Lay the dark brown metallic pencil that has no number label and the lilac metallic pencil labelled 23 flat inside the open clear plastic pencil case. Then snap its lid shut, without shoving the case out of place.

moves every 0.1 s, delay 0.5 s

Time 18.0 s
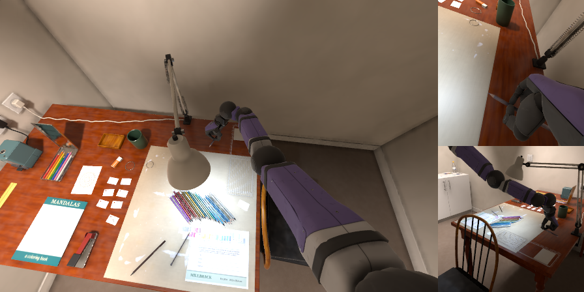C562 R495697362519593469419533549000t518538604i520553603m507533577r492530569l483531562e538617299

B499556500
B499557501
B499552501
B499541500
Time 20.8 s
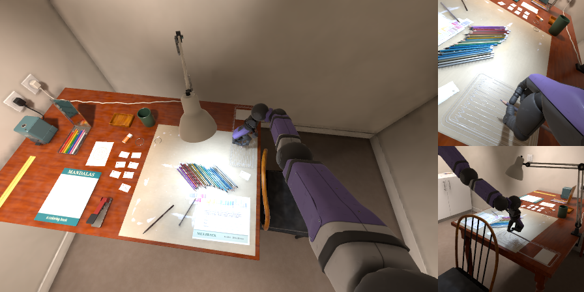C562 R534700354529592475407533515000t518538604i520554603m507534578r492530570l482531563e558615301

hold
hold
hold
hold
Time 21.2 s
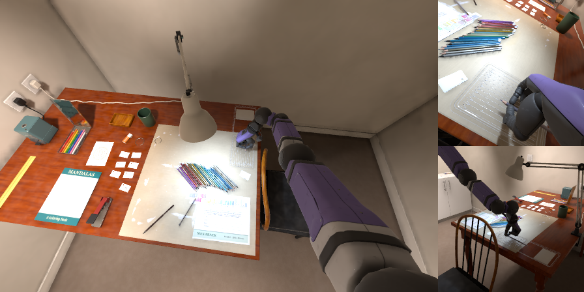C562 R538705353531592475407534512000t518538604i520554603m507534578r492530570l482531563e560616300

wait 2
R499501496
R498501491
R498502486
R499501484500499501500
R499502480
R498502479500499500500
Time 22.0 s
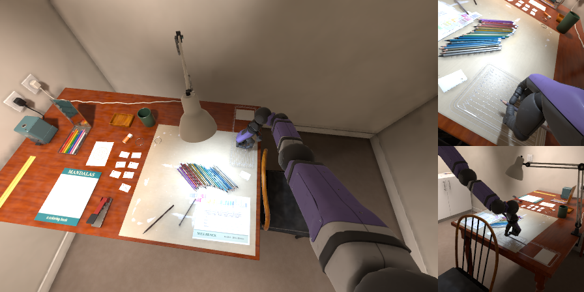C562 R538705353531592475407535512000t518538604i520554603m507534578r492530570l482531563e559616300

R497502478499499500500
R497503481499499500500
R499507486500499500500
R499510490
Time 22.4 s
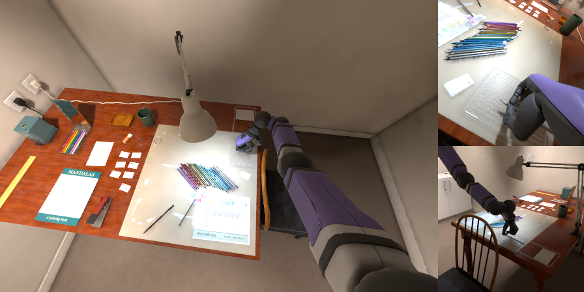C562 R537706347530592476407534511000t518538604i520554603m507534578r492530570l482531563e560621296

R500510496
R500508499
hold
hold
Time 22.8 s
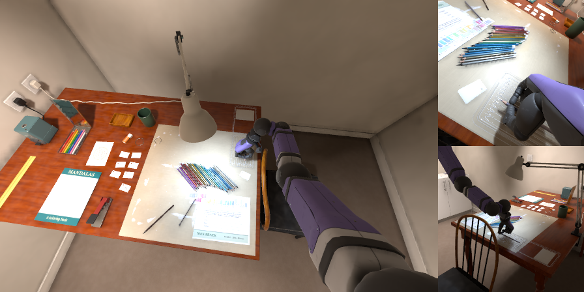C562 R536707339531592476406534510000t518538604i520554603m507534578r492530570l482531563e559627290

R500500501
hold
hold
Ri500498499
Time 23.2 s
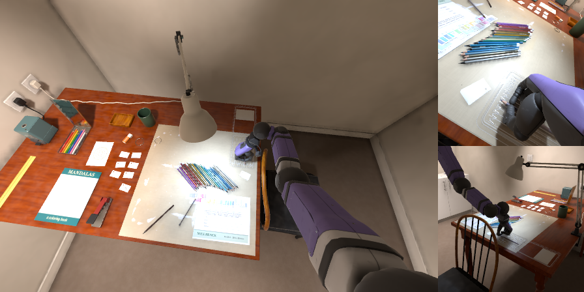C562 R536711337531592476406534509000t518538604i520554603m507534578r492530570l482531563e559630286

Rt500501500i500499500r500500499l501500500
Rt500499500i500501500r500500501l500500501
Rt500498500i500502500r499500500l500500501
Rt500496501i500504501r500500499l500501500
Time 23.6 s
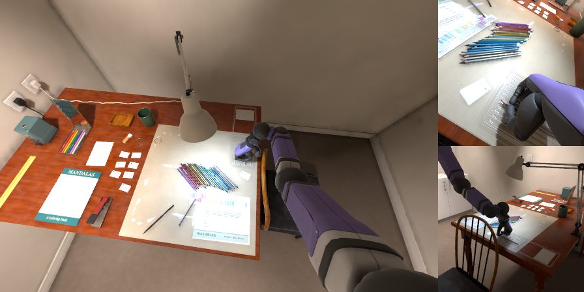C562 R536711337531592476406534509000t518538604i520554603m507534578r492530570l482531563e559630286

Rt500494501i499508502m500501503r500501503l500501502
Rt500497500i499507501m500502506l501500504
Rm500502507l501500505
Rr500501503l501501504
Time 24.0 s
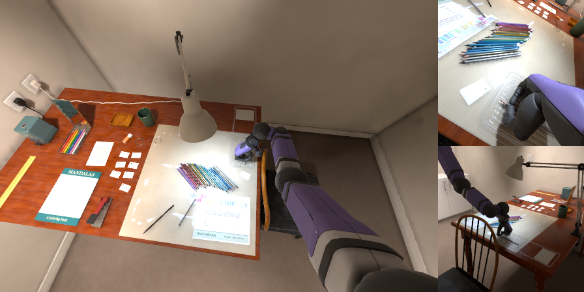C562 R536711337531592476406534509000t518538604i520554603m507534578r492530571l482530563e559630286

R500498500m500501503r500501503
R500495500l500501502
R500493502r500500501l500501502
R500492504r500500501l500501502
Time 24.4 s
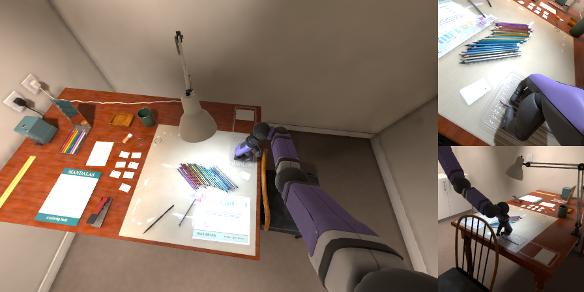C562 R536711337531592476406534509001t518533605i519562605m507535582r491530574l482531566e559630286

R499490509500503499500
R495489514500506498500
R485489521502509497500
R474489526503511496500
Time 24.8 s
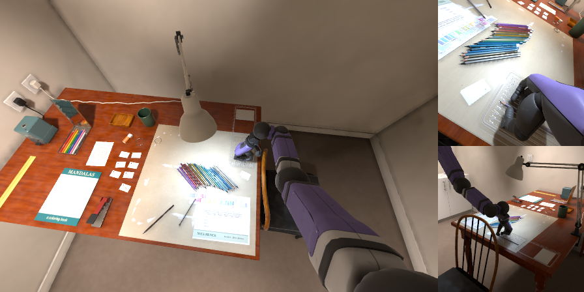C562 R536710337531592476406534509001t518533604i519563605m507536586r492532577l482532569e559629287

R461491524505511495500
R453494521507510495500
R446498511508509496500
R445499502508508497500
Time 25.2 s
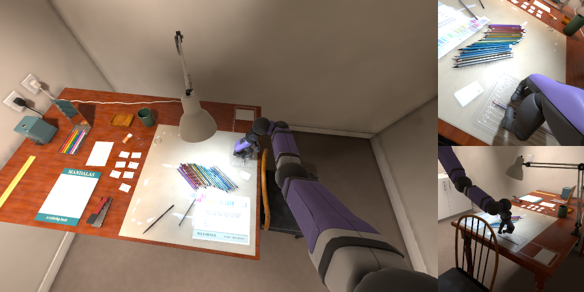C562 R534705341531592475408536515001t518533604i519563605m507536586r492532578l482532570e559627289

R446499489507507499500
R449500479507507501500
R454500469506506503500
R457500462505505504500
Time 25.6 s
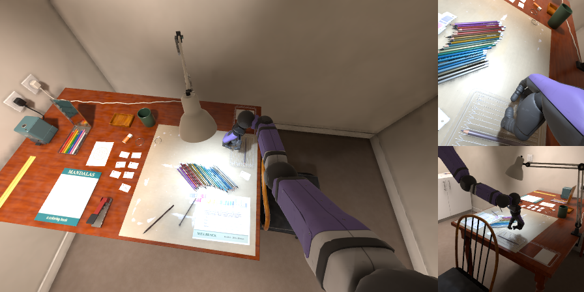C562 R518702351534591477414540532001t518533604i519563605m507536586r492532578l482532570e550627290

R461500460504505505500
R463500458503505505500
R464499458503504505500
R464499457503503506500
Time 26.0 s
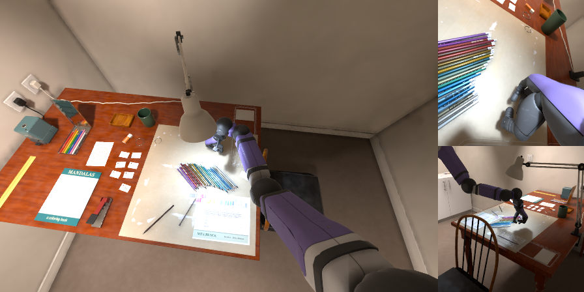C562 R495702346533593482419537545001t518533604i519563605m507536586r492532578l482532570e539634279

R464499456503503506500
R465498457503504505500
R464498456503504505500
R466498455503504505500
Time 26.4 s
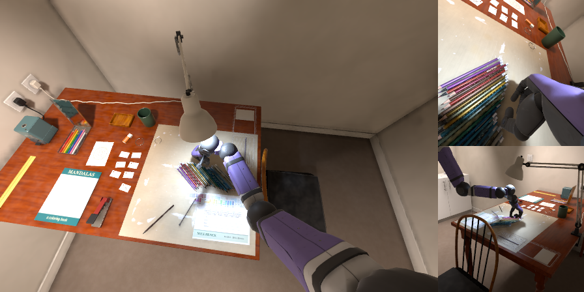C562 R479702328525596485420529552001t518533604i519563605m507536586r492532578l482532570e536643262

R468498453503504505500
R469498453503505505500
R469499453504505505500
R469498454504505505500
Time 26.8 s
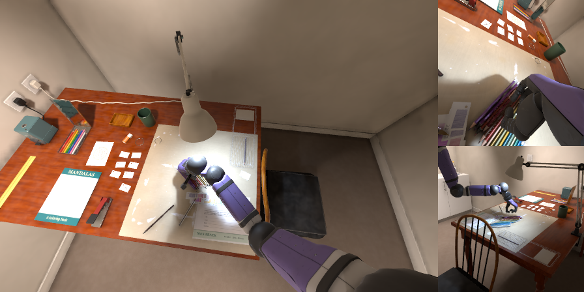C562 R464701310517598488421521558001t518533604i519563605m507536586r492532578l482532570e537647247

R469499454503505504500
R471501456503504504500
R475505461503503504500
R481509467503503503500
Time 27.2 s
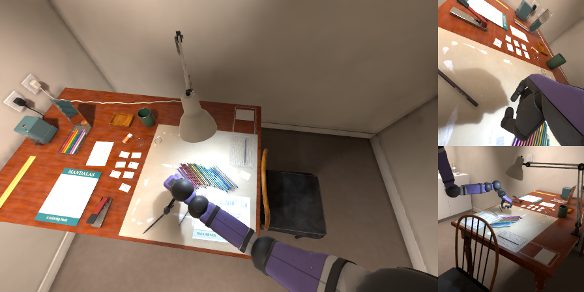C562 R450700290509599492423512563001t518533604i519563605m507536586r492532578l482532570e539649236

R487512478502502502500
R492513488
R498509497
R499503499
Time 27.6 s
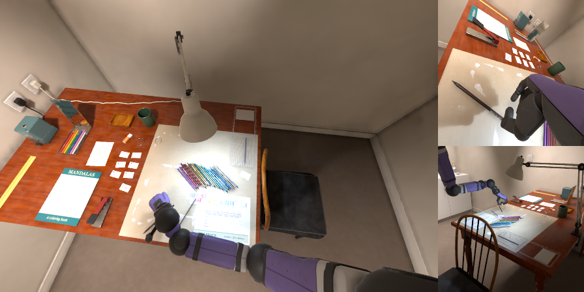C562 R438700272503600497427504568001t518533604i519563605m507536586r492532578l482532570e535649232

hold
hold
Rt500496500i499504500
R501502500t500495501i499505500
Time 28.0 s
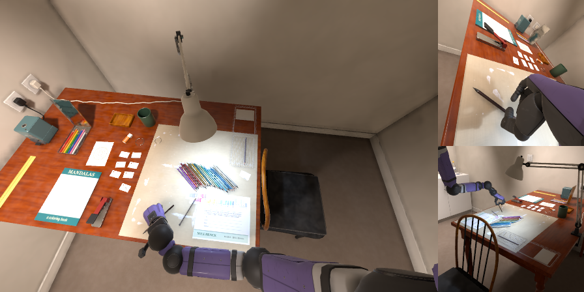C562 R433705264500600500428500570001t518533604i519563605m507536586r492532578l482532570e532648229

R501504501t500496500
R502506501
R501506501
R501506501
R500505501
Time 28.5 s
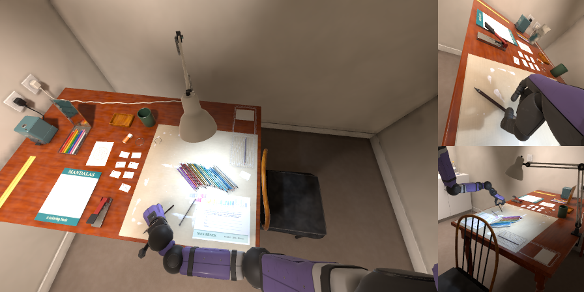C562 R433705263500600500428500570004t518531604i518565605m507536586r492532578l482532570e532648229

R501505500
R501505500
R500505500
R499505500501500500500
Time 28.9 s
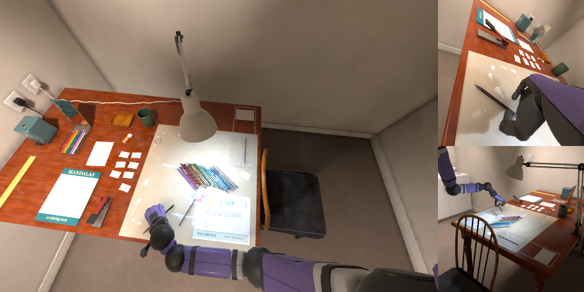C562 R433708264500600499428501570008t518529604i518567605m507536586r492532578l482532570e532648229

R499505500
R500506500
R501506501
R500506500
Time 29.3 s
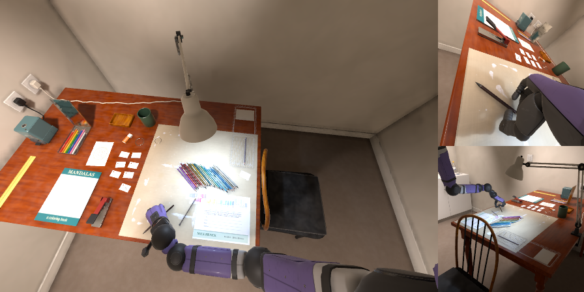C562 R434710264500600499428501570008t518529604i518567605m507536586r492532578l482532570e533648230

R500505500
R500500500
Ri500501502
hold
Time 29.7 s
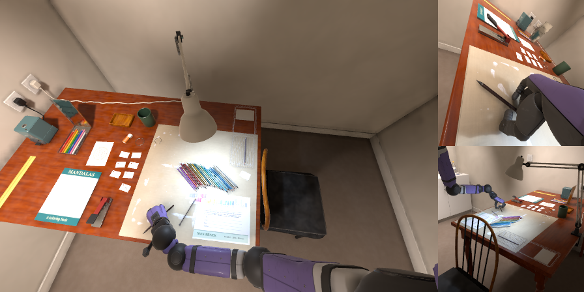C562 R434712264500600500428500570008t518529604i518567605m507536586r492532578l482532570e532648229

hold
Ri499501501
hold
Rt500504500i500497500
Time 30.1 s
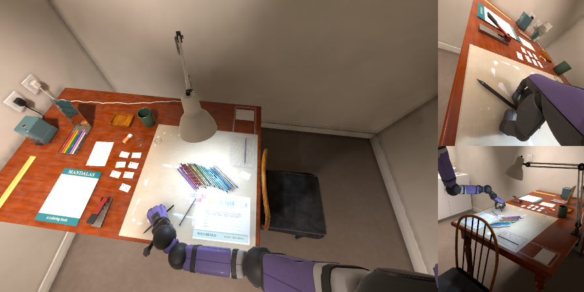C562 R434713264500600500428500570008t518528604i518567604m507536586r492532578l482532570e532648230

Rt500505500i501495500
Ri501495499
Rt500503500i501495499
Ri501495499
hold
Rt499502500i500495499
Rt499503500i500495499
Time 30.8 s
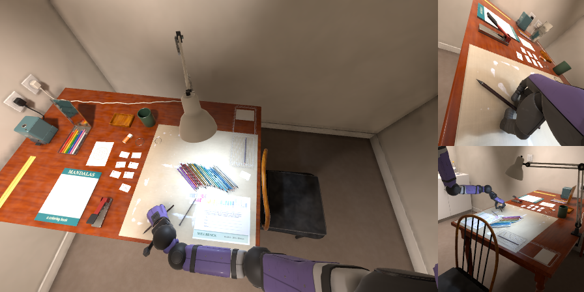C562 R434713264500600500428500570003t518532604i518563605m507536586r492532578l482532570e532648230

Rt500504500
Rt500504500i500497499
Rt500500499i500499499
R500501500t501502498i501497498m500499498r500499497l501500499
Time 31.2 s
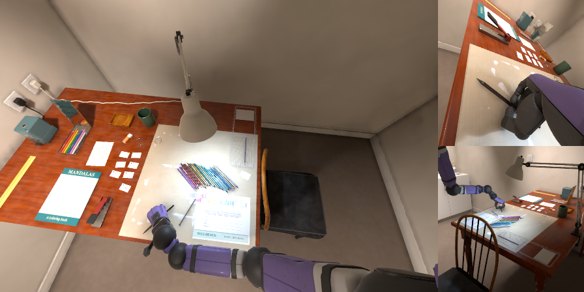C562 R434713264500600500428500570000t518534604i519558604m507536586r492532578l482532570e532648230

Rt501502497i501496497m500498496r500499496l501499496
R500501500t501504498m500498496r500499496l502499496
R500502500m500498496r500499496l502499496
Ri501496498m500498496r500499496l501499496
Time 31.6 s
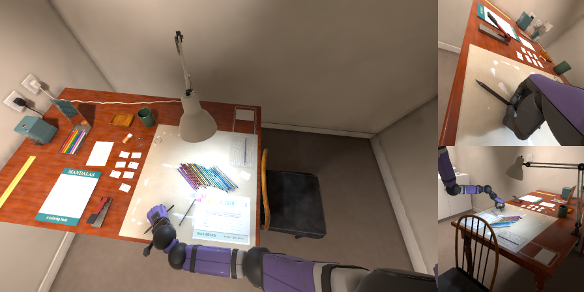C562 R434713264500600500428500570000t517538605i519554603m507536586r492532578l482532570e532648230

Rt500503499m500499496r500499496l501499496
Rm500499496r500499496l501500496
Ri500496498m500499496r500499496
Rm500499496r500499496l500500498
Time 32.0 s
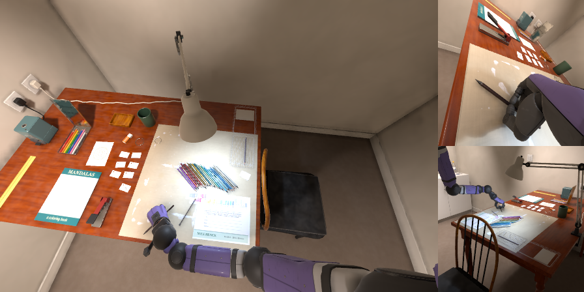C562 R434713264500600500428500570000t518538603i520553602m507535582r492531575l483531566e532648230

hold
Rm500500497r500500496l500500499
hold
R500499500
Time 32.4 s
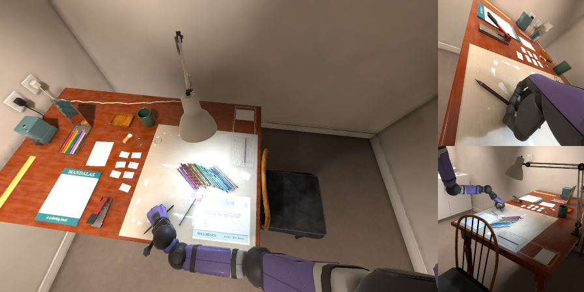C562 R433713264500600500428500570000t518539603i521553602m507533578r492529571l484531561e532648230

R502493503
R505486507499499500500
R511481516498497499500
R517479526498496498500
R523480535498494498500
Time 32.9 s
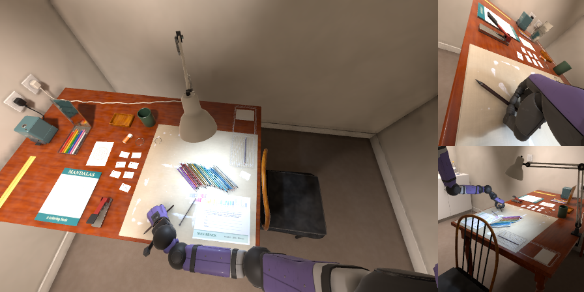C562 R433713264500600500428500570000t518539604i520553603m507532573r492529567l483531559e532648230

R527481540499493497500
R531485543499493496500
R531487544499493496500
R533492545500493496500
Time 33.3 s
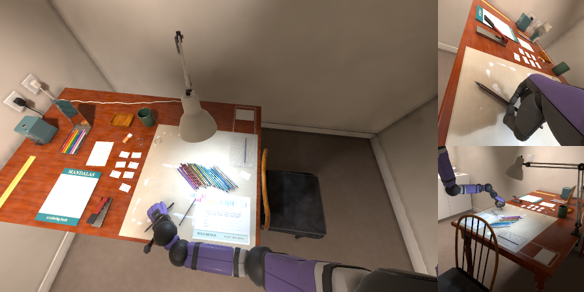C562 R436708267501600499427501568000t518538604i520553603m507532573r492529567l483531559e535649230

R533495544500492495500
R533498543500493495500
R534500543499493494500
R537502541499493494500
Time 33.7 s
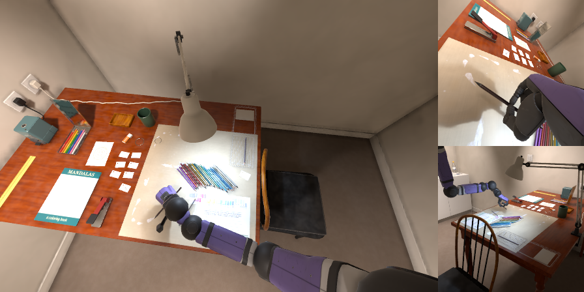C562 R446700283505600497421506561000t518538604i520553603m507532573r492529567l483531558e541649233

R537503540499493495500
R539504537499493495500
R540503537499493495500
R541502536499493495500
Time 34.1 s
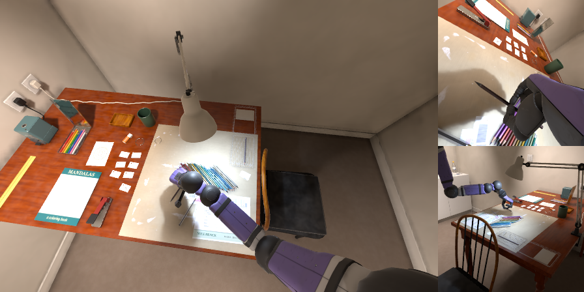C562 R460698302512599498416511553000t518538604i520553603m507532573r492529567l483531558e542649238

R542502535499493496500
R542501534498492496500
R544500533497492496500
R545499532497492496500
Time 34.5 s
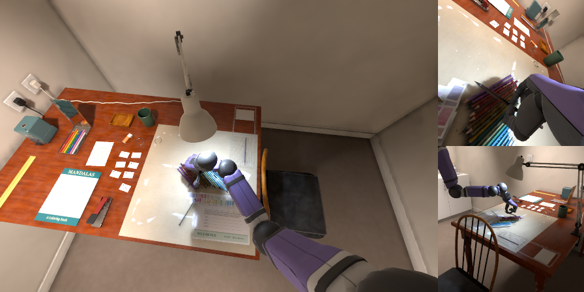C562 R476699319520598498412519544000t518538604i520553603m507532573r492529567l483531558e541647249

R546500530497492497500
R546500528496492497500
R545501526496493497500
R540504521496493497500
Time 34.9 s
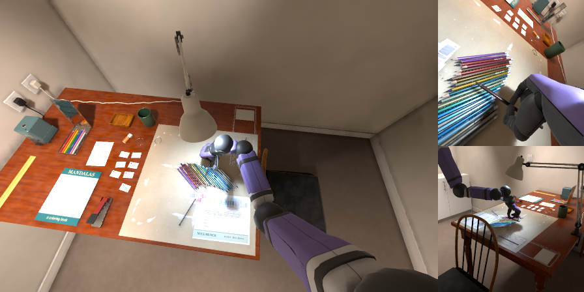C562 R494700334526597499409525534000t518538604i520553603m507532573r492529567l483531558e543643263

R534509515496494497500
R522512509
R512514504499498499500
R504511500
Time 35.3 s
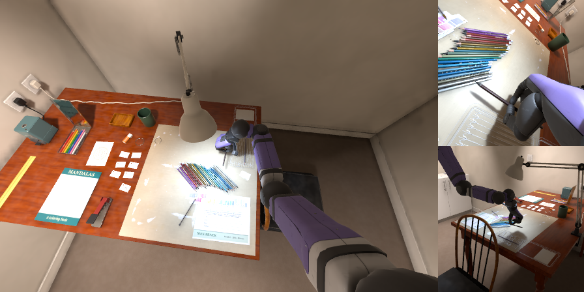C562 R513700347530595497407530521000t518538604i520553603m507532573r492529567l483531558e548635279

hold
hold
hold
R500502499501501500500
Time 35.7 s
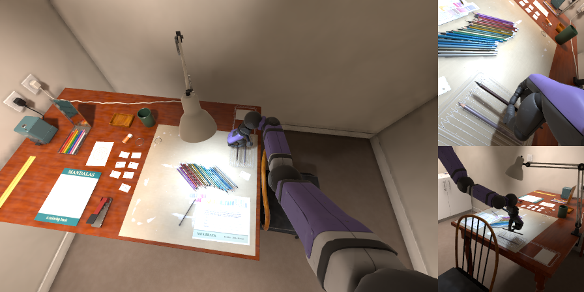C562 R527703354534594495407534513000t518538604i520553603m507532573r492529567l483531558e553629288

R500505499501502500500
R500507499
R500507500500501500500
R500507500500501500500
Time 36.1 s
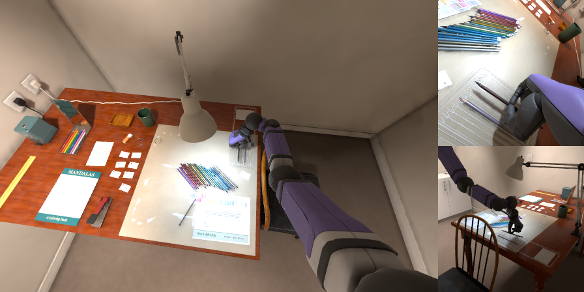C562 R528706354534594495407534511000t518538604i520553603m507532573r492529567l483531558e554629288

R500507499
R500506500
R500505500
hold
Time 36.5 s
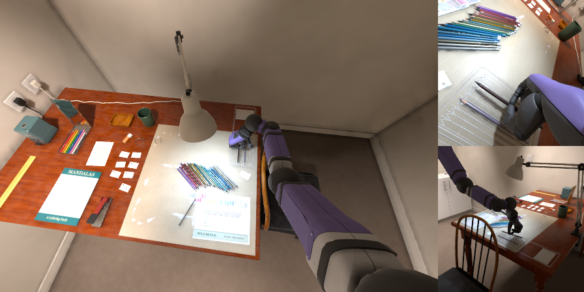C562 R528707354534594495407534513000t518538604i520553603m507532573r492529567l483531558e553630286

hold
hold
hold
hold
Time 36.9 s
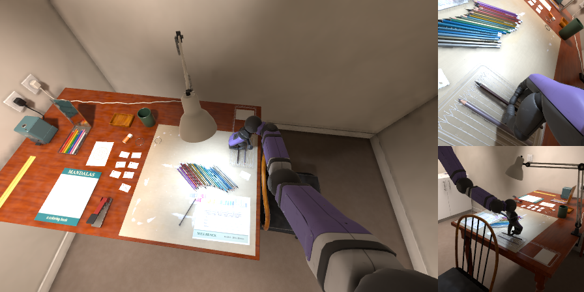C562 R528710354534594495407534514000t518538604i520553603m507532573r492529567l483531558e553631286

R501500499
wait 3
Rt500502499
Rt500501500i500499499r500500499
Rt500499500i500501500r500500501
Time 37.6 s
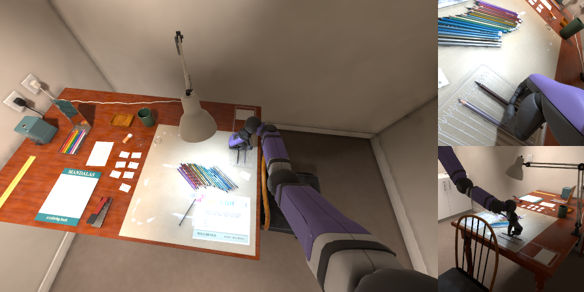C562 R529711354534594495407534514000t518538604i520553603m507532573r492529567l483531558e553631285

Rt500497501i500502501r499500500
Rt500496500i499503501r500500499
Rt500494500i499508502m500501503r500500502l500500502
Rt500498499i499507501m500502507r500500504l500499505
Rm500501506r500500505l499501508
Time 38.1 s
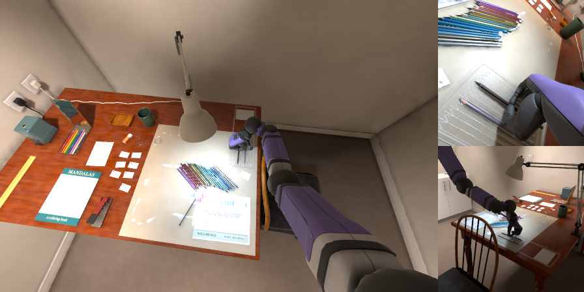C562 R529711354534594495407534514000t518538604i520553603m507532573r492529567l483531559e553631285

Rt500501500m500501503r500500505
R500498500m500501503r500501503l500501504
R500495500r499501503l500501502
R500493500m499501503l500501502
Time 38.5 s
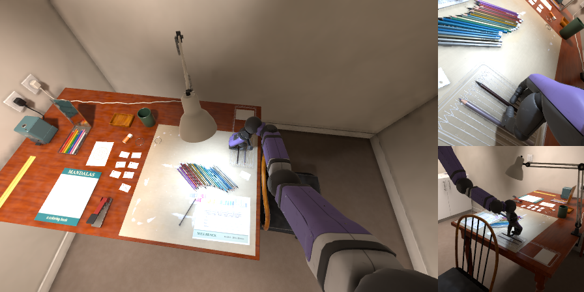C562 R529711354534594495407534514000t518534604i519557604m507533573r492529567l483531559e553631285

R500491500m499501503r499501502l500501502
R499486502500502500500m500501503r500501502l500501502
R498482506501504501500m500501503r500501502
R497483511501508502500m500501503r500501501l501500502
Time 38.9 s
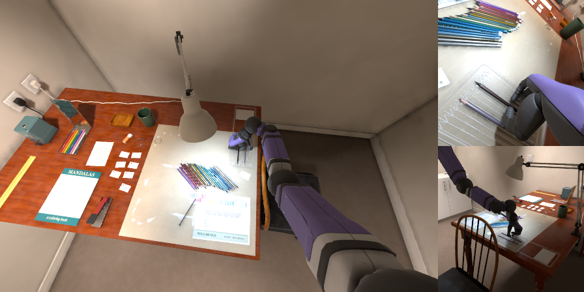C562 R529711354534594495407534514000t518533604i519562605m507534579r492529574l482531566e553631285

R497488515501513502500
R496493519502516502500m500501502
R495498521502518503500l500500501
R496499521502519503500m500500501
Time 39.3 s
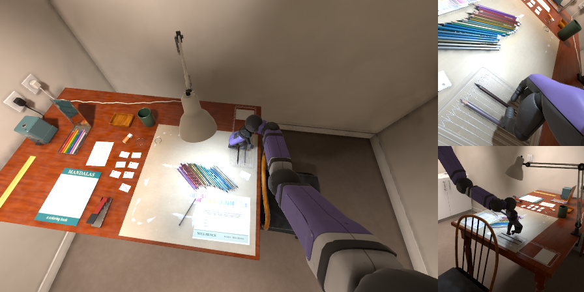C562 R529706354534594495407534515000t518533604i518562605m506535583r491530577l482532568e553630286

R498498522503519503500
R497498520503519503500
R497498519503519503500
R496497519503518503500
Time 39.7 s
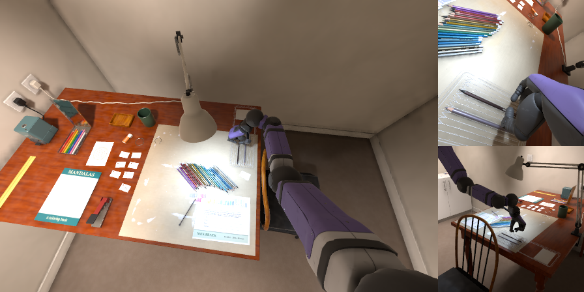C562 R527701360530595492410531531001t518533604i518562605m506536586r491531578l482532570e553629287

R497496520503518503500
R497497519503519503500
R497497518503519503500
R498498516503517503500
